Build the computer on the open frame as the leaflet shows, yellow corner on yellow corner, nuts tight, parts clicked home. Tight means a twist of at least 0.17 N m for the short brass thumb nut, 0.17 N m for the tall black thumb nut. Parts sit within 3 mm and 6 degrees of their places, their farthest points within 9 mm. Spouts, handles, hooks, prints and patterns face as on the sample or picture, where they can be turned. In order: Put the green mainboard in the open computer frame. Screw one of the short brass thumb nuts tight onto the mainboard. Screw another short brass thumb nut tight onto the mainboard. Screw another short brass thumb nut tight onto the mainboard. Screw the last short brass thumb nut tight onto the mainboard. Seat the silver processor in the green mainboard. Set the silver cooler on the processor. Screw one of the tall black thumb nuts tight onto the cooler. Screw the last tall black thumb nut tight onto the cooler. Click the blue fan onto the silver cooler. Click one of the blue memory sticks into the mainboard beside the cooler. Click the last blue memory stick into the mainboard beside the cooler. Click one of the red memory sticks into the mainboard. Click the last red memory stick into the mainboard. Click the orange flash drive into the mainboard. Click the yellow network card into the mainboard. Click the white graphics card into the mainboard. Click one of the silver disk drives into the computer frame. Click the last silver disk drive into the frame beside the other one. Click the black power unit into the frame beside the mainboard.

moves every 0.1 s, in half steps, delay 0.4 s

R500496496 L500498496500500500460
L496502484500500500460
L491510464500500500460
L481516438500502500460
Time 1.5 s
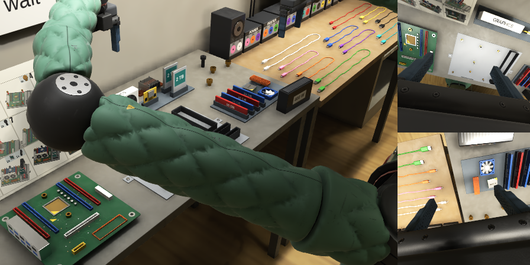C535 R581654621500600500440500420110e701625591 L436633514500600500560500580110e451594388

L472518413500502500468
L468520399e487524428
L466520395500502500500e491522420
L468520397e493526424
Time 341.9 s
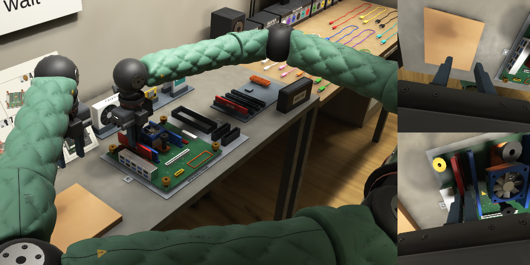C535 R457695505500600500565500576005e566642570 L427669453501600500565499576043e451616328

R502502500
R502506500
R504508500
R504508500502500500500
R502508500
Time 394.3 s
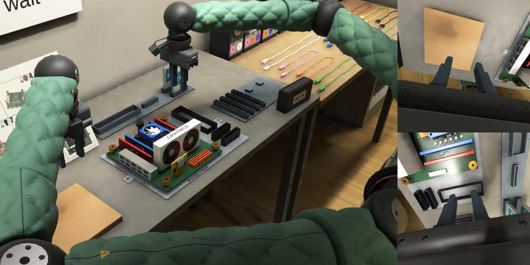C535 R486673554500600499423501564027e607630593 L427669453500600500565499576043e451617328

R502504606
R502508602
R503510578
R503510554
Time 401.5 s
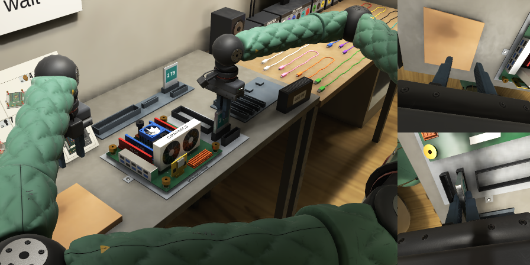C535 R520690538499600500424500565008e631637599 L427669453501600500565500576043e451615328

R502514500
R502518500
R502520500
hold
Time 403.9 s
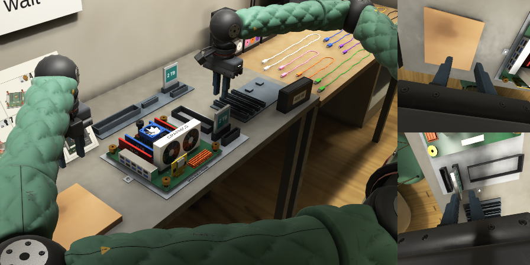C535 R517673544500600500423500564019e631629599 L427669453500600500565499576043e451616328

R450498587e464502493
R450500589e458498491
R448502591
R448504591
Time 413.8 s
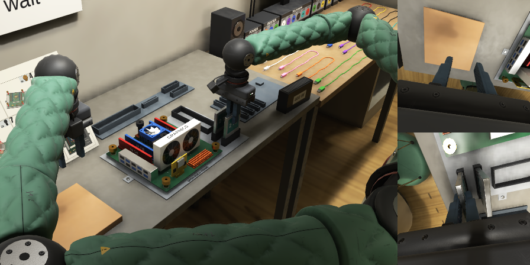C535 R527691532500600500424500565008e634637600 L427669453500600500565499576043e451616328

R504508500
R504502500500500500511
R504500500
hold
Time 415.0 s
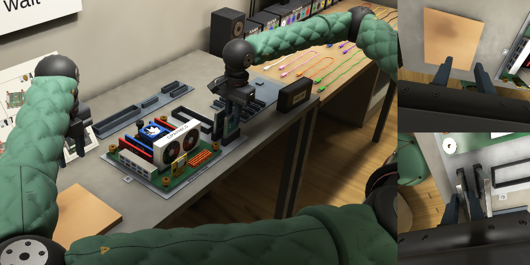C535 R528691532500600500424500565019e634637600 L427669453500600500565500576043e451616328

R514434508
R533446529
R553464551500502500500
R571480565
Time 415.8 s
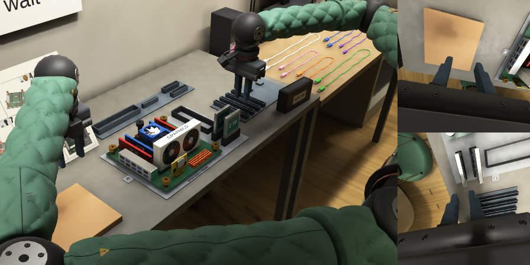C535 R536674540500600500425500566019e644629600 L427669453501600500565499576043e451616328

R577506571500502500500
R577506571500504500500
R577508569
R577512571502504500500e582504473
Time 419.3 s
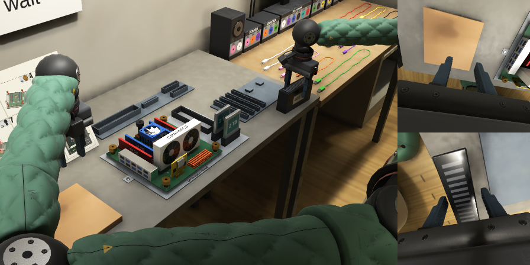C535 R587697590500600500430500572064e714638586 L427669453500600500565500576043e451616329

R500496498500500500490
hold
hold
hold
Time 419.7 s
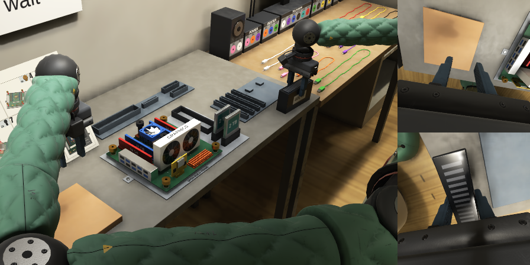C535 R587697590500600500430500572040e714638586 L427669453500600500565500576043e451616329

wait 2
R496470494500498500500
R486444492502492500500
R464422485502482500500e454486525
R446412475500472500500e431482531
R429414469500462500500e413480536
R421428469500456500500
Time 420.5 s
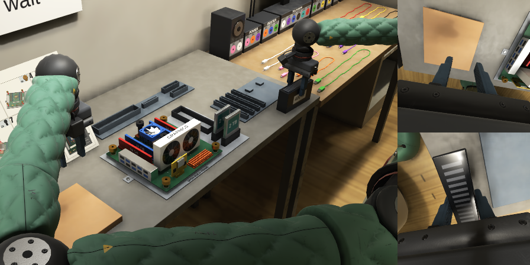C535 R587696590500600499430500571040e713638586 L427669454500600500565500576043e451616329

R415438468500454500500
R411444464500452502500
R411452462502452502500
R413456462502452500500e390482524
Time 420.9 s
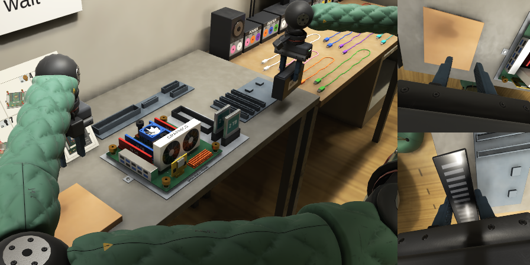C535 R576679585500600500417500555040e702634591 L427669453500600500565500576043e451616328

R407458460500450500500e380480520
R403462460500448500500e380486516
R405470462500448500500e384490510
R405474460500448500500e380488504
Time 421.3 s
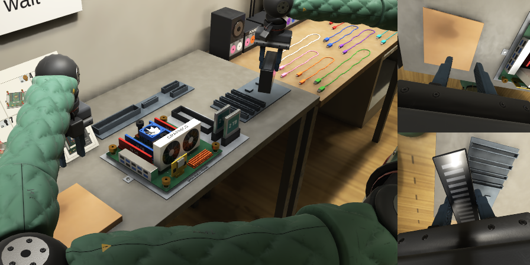C535 R557669579500600500403500522040e681631597 L427669454500600500565500576043e451616328

R405482460502448500500e384494500
R405486462502448502500e384498494
R405500462500448502500e388504490
R409514464500450500500e392508486
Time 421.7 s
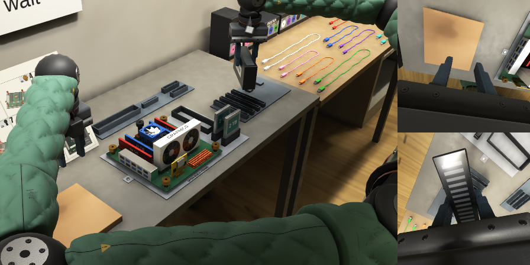C535 R535662570500600500402500482040e657627600 L427669453500600500565500576043e451616328

R423536469500458500500
R440560475500466500500
R464580487500478500500
R486588496500490502500
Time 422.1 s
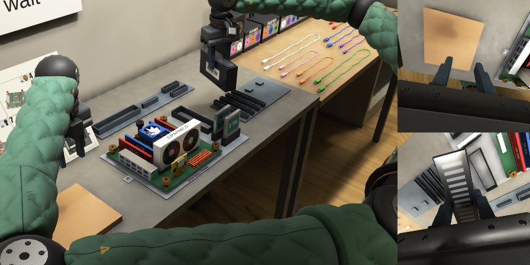C535 R514661562500600500417500445040e633626599 L427669453501600500565500576043e451616328

R498576500
R504554502500500500500
R506524502
R504504500
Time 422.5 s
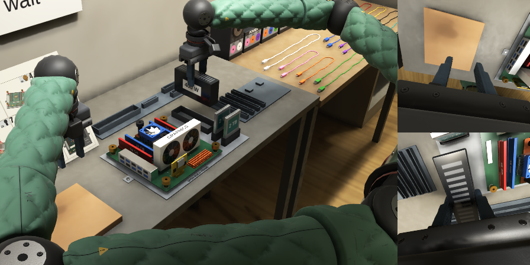C535 R499674556501600500434501425040e619631597 L427669453501600500565499576043e451616328

hold
hold
hold
hold
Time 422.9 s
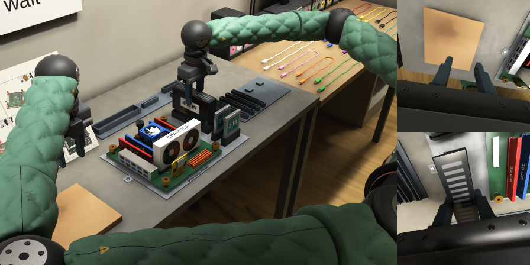C535 R499688556500600500436500424040e618638597 L427669453500600500565500576043e451616328

R506494502
R506494504
hold
R504492500
hold
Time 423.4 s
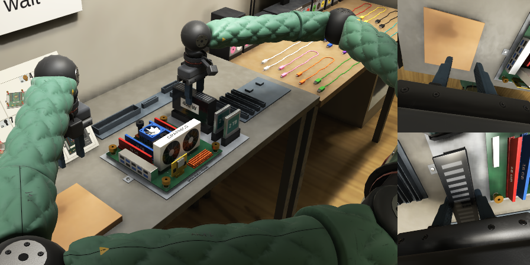C535 R498688556500600500435500424040e618638597 L427669453501600500565499576043e451616328

hold
R504494500
R504498500
R504502498e490502498
R504504498
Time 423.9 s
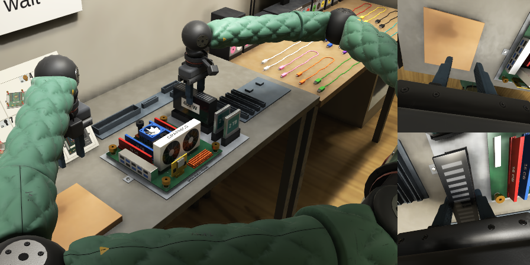C535 R499688556500600500435500424040e619638597 L427669453501600500565500576043e451616328

R504504498
R504502498
R504504500
R502504500
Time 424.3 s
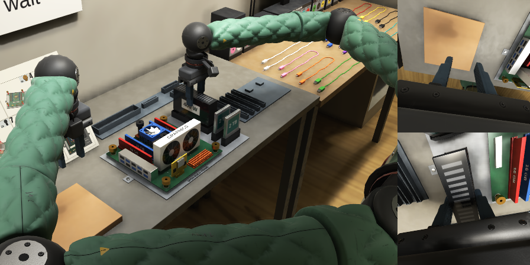C535 R499690556500600500435500424040e619638597 L427669453501600500565500576043e451616328

R504506500
R504492500
R504484500
hold
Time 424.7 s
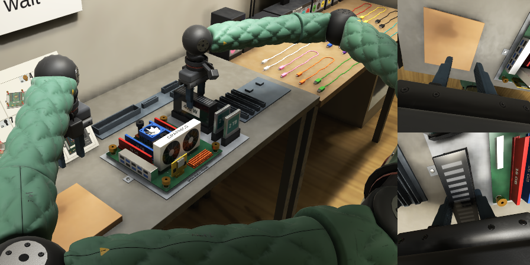C535 R499691556500600500435500424040e620639597 L427669453501600500565500576043e451616328

hold
hold
hold
R504496500
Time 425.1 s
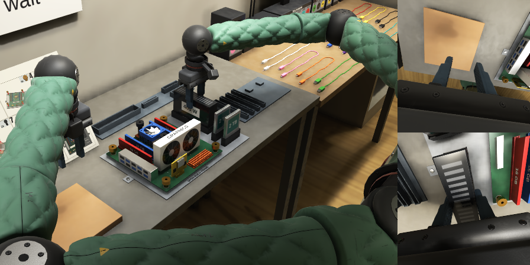C535 R499691556500600500435500424040e620639597 L427669453501600500565500576043e451616328

hold
R504498498
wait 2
R504492500
R502488500
R500484502
R500484502
R500488502
hold
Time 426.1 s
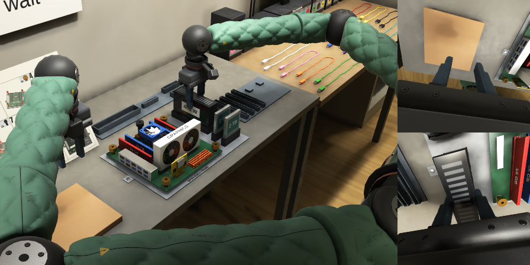C535 R499691556500600500435500424040e619639597 L427669453501600500565500576043e451616328

hold
hold
R504496500
R504500500
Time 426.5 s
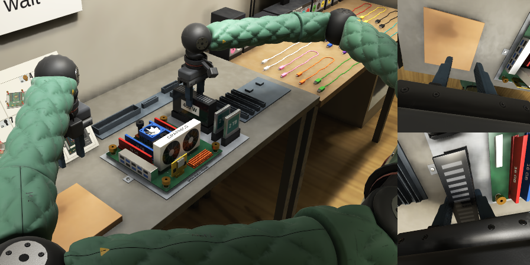C535 R499690557500600500435500424040e619638597 L427669453501600500565500576043e451616328

R502504500
R502504500
R502506500
R502508502
R502492502
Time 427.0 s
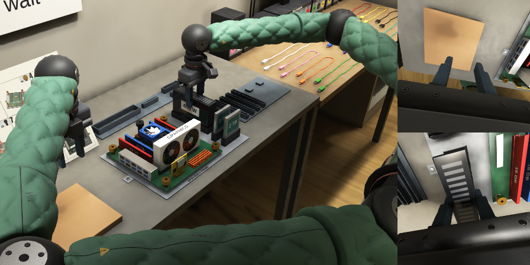C535 R499691557500600500435500424040e619639597 L427669453501600500565500576043e451616328

hold
hold
hold
hold
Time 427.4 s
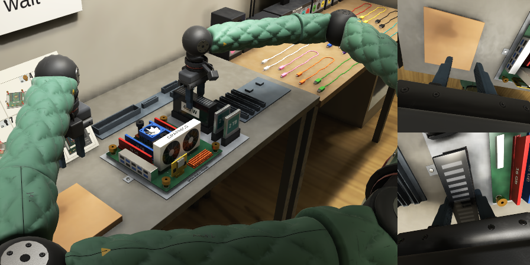C535 R499692556499600501435500424040e619639597 L427669453500600500565499576043e451616328

hold
R502498502
hold
hold
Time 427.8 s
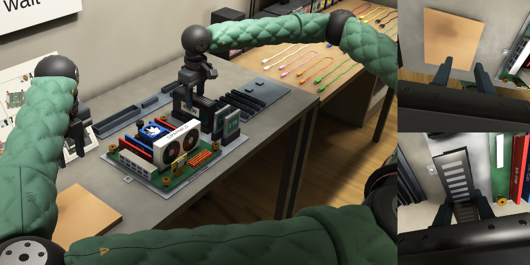C535 R499691556500600500435500424040e619639597 L427669453501600500565500576043e451616328

R502494500
R502490500
R504486500
R504484498
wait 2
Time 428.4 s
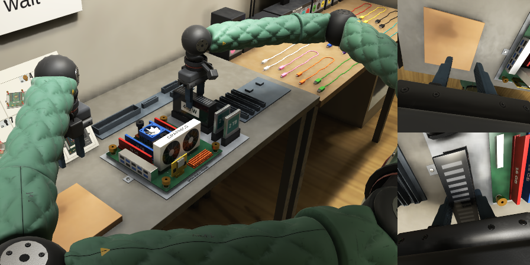C535 R499691556500600500435500424040e619639597 L427669453501600500565499576043e451616328

hold
hold
hold
R504498500
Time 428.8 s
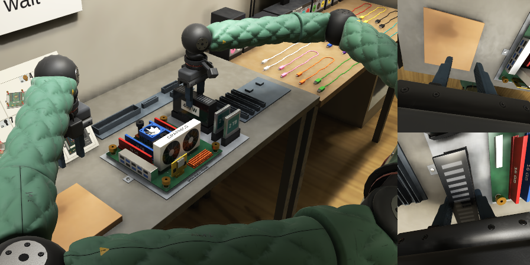C535 R499690556500600500435500424040e619639597 L427669453501600500565500576043e451616328

R504502500
R504504500
R502504500
R502504500
R504504500
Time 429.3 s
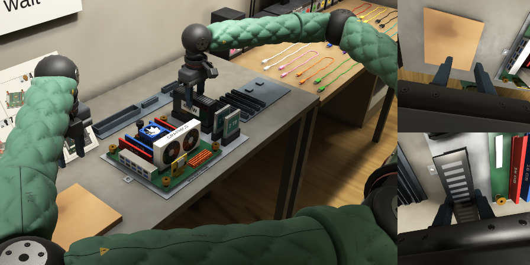C535 R499691556500600500435500424040e619639597 L427669453501600500565500576043e451616328

R504504500
R504504500
R502504500
hold
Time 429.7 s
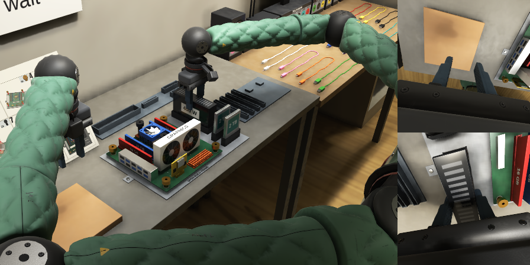C535 R499693556500600500435500424040e619640597 L427669453501600500565500576043e451616328

hold
hold
R504498500
R504502500
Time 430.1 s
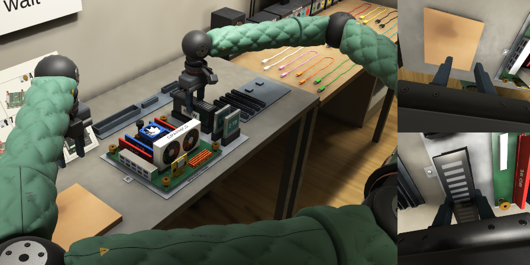C535 R499696556500600500435500424040e619641597 L427669453501600500565500576043e451616328

R502506500
R502510500
R502516500
R502520500
R504524500
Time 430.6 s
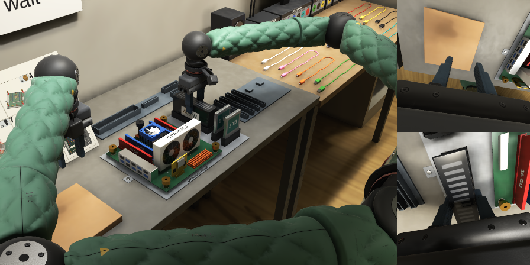C535 R499696556500600500435500424040e619641597 L427669453500600500565499576043e451616328

R504528502
hold
R504528500
hold
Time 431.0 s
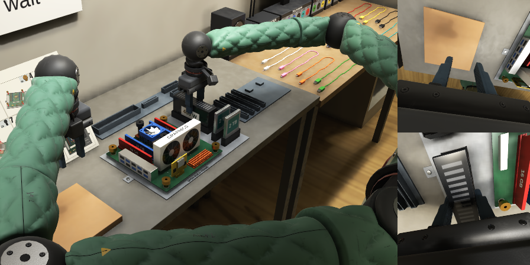C535 R499696556500600500435500424040e619642597 L427669453500600500565499576043e451616328

hold
R504520500
R504512500
R504506500
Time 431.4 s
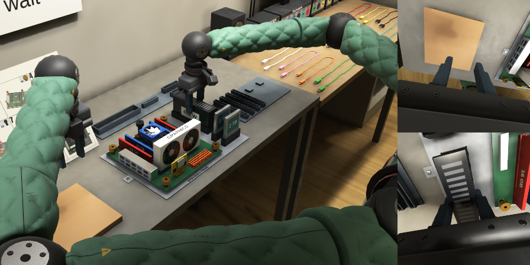C535 R499696556500600500435500424040e619642597 L427669453500600500565499576043e451616329

R504502500500500500514
hold
hold
R504500500
hold
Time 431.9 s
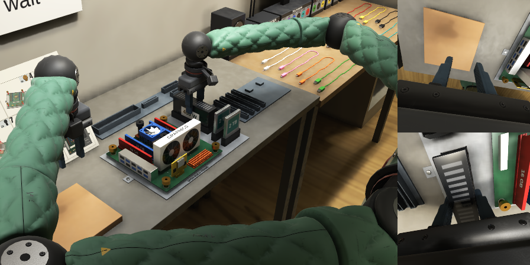C535 R499696556500600500435500424040e619642597 L427669453501600500565500576043e451616329

hold
hold
hold
R502478500
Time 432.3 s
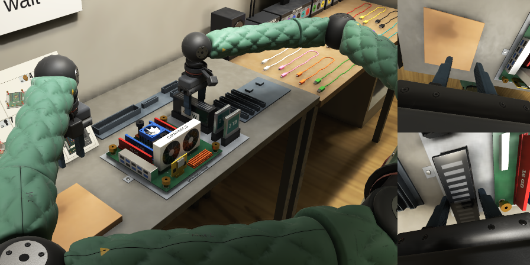C535 R499697556500600500435500424054e619642597 L427669453501600500565500576043e451616328

R502454500
R502434500
R504428500500500500540e488470498
R504422500500500500540e488466498 Le496500516
R504426500500500500540
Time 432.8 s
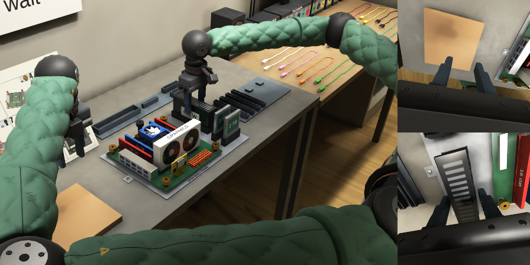C535 R499694556500600500435500424054e619641597 L427669453501600500565500576043e451616328

R502442500500500500527
R502454500
R502476500
hold
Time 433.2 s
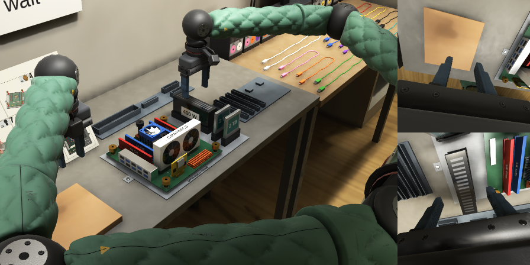C535 R499678556500600500435500424094e619634597 L427669453500600500565499576043e451615328

hold
hold
hold
R504496500
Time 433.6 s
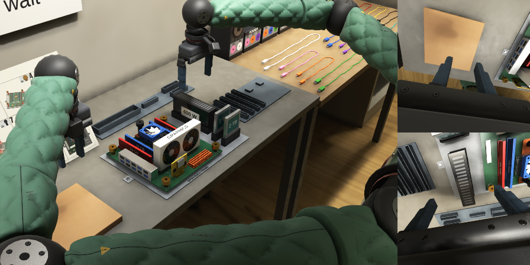C535 R499671556500600500435500424110e618630596 L427669453501600500565499576043e451616328

hold
hold
hold
hold
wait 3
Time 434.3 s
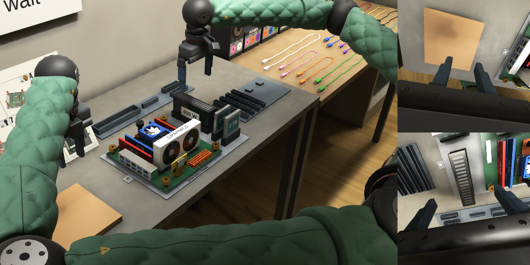C535 R499670556500600500435500424110e618630596 L427669453501600500565499576043e451616328

hold
hold
hold
hold
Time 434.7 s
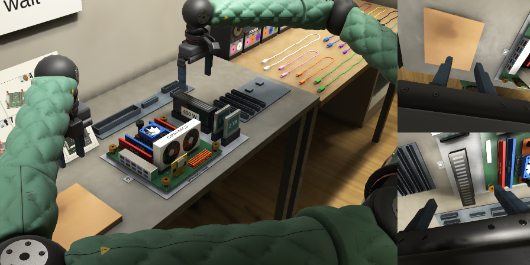C535 R499670556500600500435500424110e618630596 L427669453501600500565499576043e451616328

hold
hold
hold
hold
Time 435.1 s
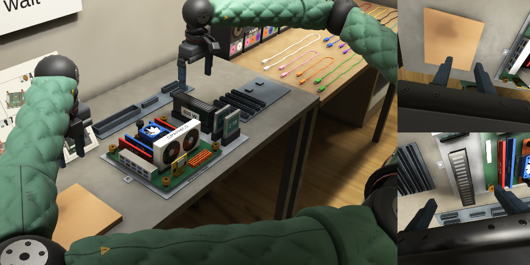C535 R499670556500600500435500424110e618630596 L427669453501600500565499576043e451616328

done
